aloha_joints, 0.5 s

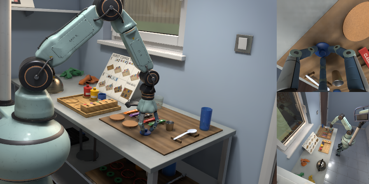R joints 19 38 110 2 29 -41, 442 -157 37, -1 0 -100, 94 34 -1, 34, tips 0 -25 147, 22 12 146, -22 13 146. Torso joints 319. Base. Camera -398 -1020 560, 64 71 -28, 75 -66 5
[0.332, 0.655, 1.915, 0.037, 0.506, -0.714, 0.24, 0.000, -0.025, 0.147, 0.022, 0.012, 0.146, -0.022, 0.013, 0.146, 0.319, 0.000, 0.000, 0.000]

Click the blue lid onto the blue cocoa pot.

[0.332, 0.653, 1.917, 0.037, 0.505, -0.715, 0.16, 0.000, -0.018, 0.146, 0.018, 0.010, 0.146, -0.018, 0.010, 0.146, 0.319, 0.000, 0.000, 0.000]
